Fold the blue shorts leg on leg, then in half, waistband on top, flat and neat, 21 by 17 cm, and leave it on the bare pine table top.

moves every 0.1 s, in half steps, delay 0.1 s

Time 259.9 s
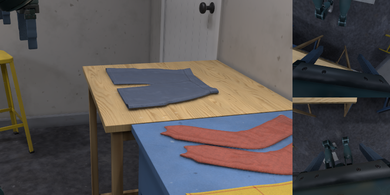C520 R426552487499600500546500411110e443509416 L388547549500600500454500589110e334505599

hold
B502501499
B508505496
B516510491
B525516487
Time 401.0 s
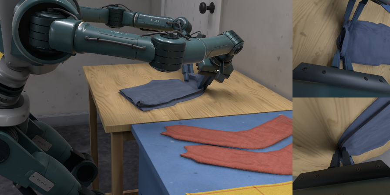C520 R551602559470582549405480475009e515553479 L542603579510582443412481457009e470554643

L499508502502500501497
R498510499500500500497 L499508502501500503497
L500508500501500503497
L500508500502500501497
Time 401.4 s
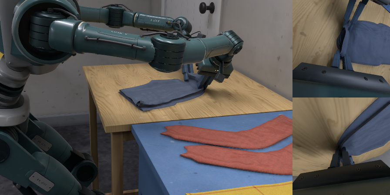C520 R551602559471582549405481476008e515553479 L542603579510582444412480457009e470554643

R498510499497498501500 L498508499500500500497
L497508501500500500497
L499508502502500501497
L500508500502500501497
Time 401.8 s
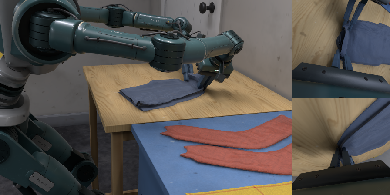C520 R551602559470582549405480475008e515553479 L542603579510582444412481456009e470554643

L500508500501500503497
R498508499 L500508500501500503497
R498504499498500499500 L500504500502500501497
R498500499499500497500 L498498499502500501497
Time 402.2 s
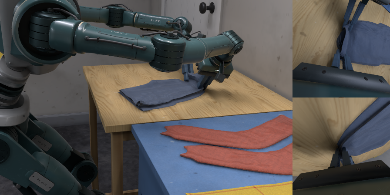C520 R551602559470582548405480475008e515553479 L542603579510582444412481456009e470554643

R499492497 L496490499503500499497
R497482497501500498500 L496482499503500499497
R494474498501500498500 L494476498501500498497
R493472497501500496500 L493474497501500498497
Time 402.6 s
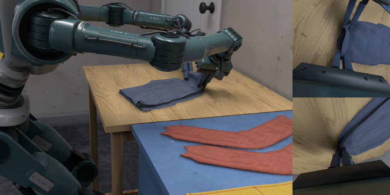C520 R550599559472583548405482475008e515552477 L541599579510583445412482456008e469551644

R491474496501498496500 L491474496501500496500
R490476494501496496500 L490476494501500496500
R490476494501496496500 L488478493501500496500
R488478493501496496500 L488480493501500496500
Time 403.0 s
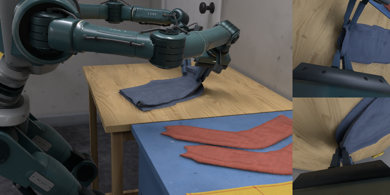C520 R548594558473583549405485473008e515549474 L539594578513583446412485456008e468549646

R488482493501494496500 L488482493501502496500
R490488494 L490486494501502496500
R493492497501498498500 L493492497
R496496499501498498497 L496496499
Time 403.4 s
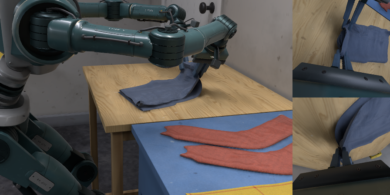C520 R545591557474583549405487471008e514548471 L536591577514584447411487456008e467547648

hold
R500500500
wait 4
R498498499 L498498499501498498500
R496496499 L496496499
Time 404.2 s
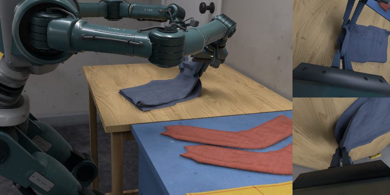C520 R545590557474583549405488470008e514548471 L536591577514584447411487456008e467547648

R493490495501498498500 L493492497501500496500
R490486494 L489488496
R486482492501496496500 L483482494501500496500
R482478491502494494500 L480478490501500496500
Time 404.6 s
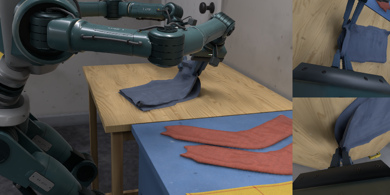C520 R543588556474583549406489469008e513547469 L534589576516584448411490455008e466545650

R476476489502494494500 L476476489501500496500
R473478487502494494500 L473478487502500494500
R472480485502494494500 L471480487503500493500
R472482485502492494500 L470484484503500493500
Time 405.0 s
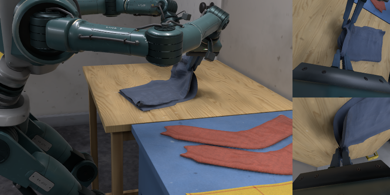C520 R538583553476584549407494465008e512545463 L529584573520584449411494455008e464542652

R470484484503492493500 L468486483504500495500
R468486483503492493500 L467486485504500495500
R468488483503494493500 L467488485503500493500
R469490486503494493500 L468492483503500493500
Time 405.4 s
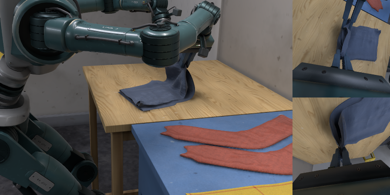C520 R532580550478584549408499460008e509544457 L522580570524584451411500455008e462539654

R467492485505492493500 L468494483505502493500
R466494483505492493500 L466494483505502493497
R466500483503492493500 L465500485502500494500
R468504483503492493500e483496472 L467504485502500494500e494486504
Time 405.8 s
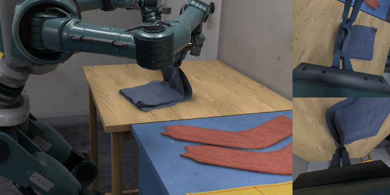C520 R524579546480584551411505456008e505545450 L515579566529584454411506455008e461537655

R468508483502492494500 L467508485503500493500
R468508483504492495500 L468510483505500493500
R468512483505490493500 L468512483505500493500
R470514484505490493500 L468516483505500493500
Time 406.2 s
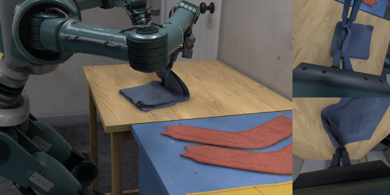C520 R517580543481583552414511451008e501545444 L508581563533583456411512455008e460535655

R470516484505492493500 L467518485503500493500
R470518484503492493500 L469518486502500494500
R472522485502492494500 L471522487502500494500
R473524486504492495500 L473524487504502495500
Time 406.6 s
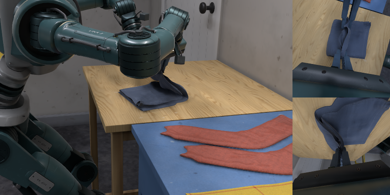C520 R511584540482583553418517446008e497547439 L502584559538582458412517455008e461536654

R475526488504492495500 L475526488504502495500
R477528487502494494500 L476528489504500495500
R480528490504494495500 L480528490502500494497
R484524492504496495500 L484526492502500494500
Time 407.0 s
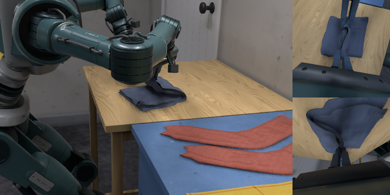C520 R505590537483582554421521442008e493549435 L497590557541582460413522456008e463539652

R488520493501496496500 L485522494502500494500
R491518495501498496500 L489518496
R493514495 L494514498503500499500
R497508497501498498500 L496508499503500499500
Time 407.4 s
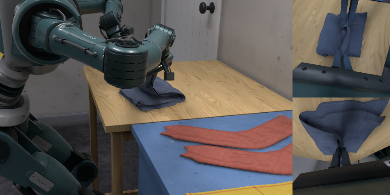C520 R503594536484581556423525441008e491550433 L494595555543581460413525457006e465542651

hold
L500502500500500500497
R500500500
hold
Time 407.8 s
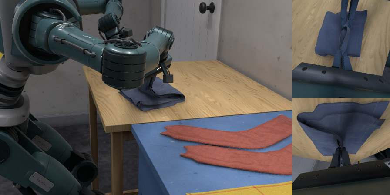C520 R503595536484581556423525441008e491550433 L494595555544581461414526457006e465543651

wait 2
R496502499503500499500 L496500500501500498500
R493504495503502497500 L494502498501500496500
R488506491503502497500 L489506496502500494500
R486508492504502495500 L487508495504500495500e511502489
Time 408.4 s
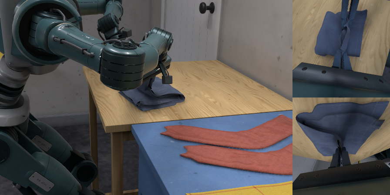C520 R502595535485581557423527442008e489550431 L493596555545580461414527457006e466543650

R484510492505500493500 L485508494504500495500e511498487
R485510490504500495500 L485508494504500495500
R486508492501502496500 L489506496502500494500
R491504495501502496500 L493504497
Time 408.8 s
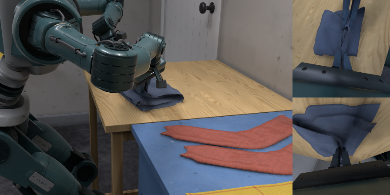C520 R498597533488579560424531444008e485550428 L490597553548580463415532458006e468544647

R495502496 L496502500501500498500
L497502501
hold
hold
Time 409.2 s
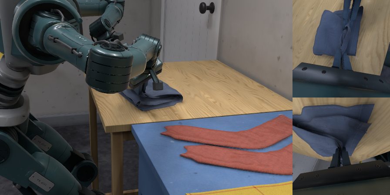C520 R497598533490579561424533444008e484550427 L489598553549579463416533458006e468545647

hold
R495502496493502508540 L493502497496500511540
R488502493485502518540 L485502494491500522540
R486500492483504523540 L484500492490500526540
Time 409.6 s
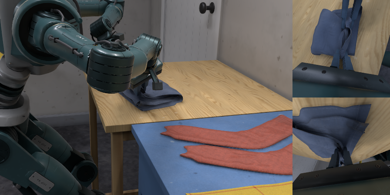C520 R496598532485581556421525444023e486550429 L488598553543581461413525457020e467545648

R485500490483504523540 L484498492488500525540
R485498490485504522536e517492513 L484498492489500524539
R486498492486504520500 L486496492490500522500
R486496492487504518500 L486496492490500522500
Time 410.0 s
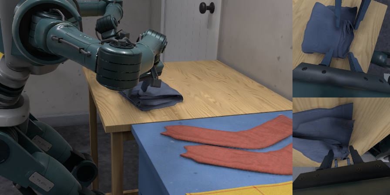C520 R493598530473584547417505444059e489549432 L484598551528584454411506455056e465545650

R488496493488504519500 L488496493488500521500
R491494496490506515500 L491496495491500518500e494498510
R494496498493504512500 L494496498493500512500
R498496499495502507500 L498496499497500507500
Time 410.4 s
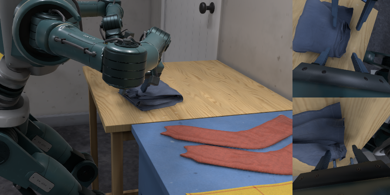C520 R491597529465584542415491448068e491550433 L482597550517584448411491456068e464546652

hold
hold
hold
R494502498501500503500 L496500494
R491502496500502504500 L493500491498500499500
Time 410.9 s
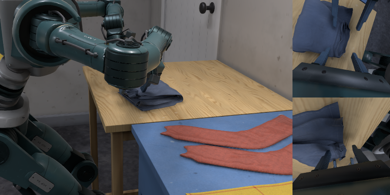C520 R491597529465584541415490448068e492550434 L482597550516584448411489456068e464546652

R487502495499502504500 L488500491497500501500
R485500494499500504500 L488500493497500503500
R486498492496500505500 L486498492498500506500
R486498492496500505500 L484498492498500506500
